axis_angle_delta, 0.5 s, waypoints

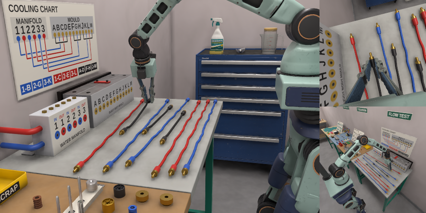R 616 -179 57, 1 -35 -94, -100 -6 1, 16. Base. Camera 185 1081 398, 28 -92 -28, -96 -28 -3

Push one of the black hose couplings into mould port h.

position: 1.6 0.0 5.6; rotation: 0.01 0.01 1.00 25.6; gripper: 0.0
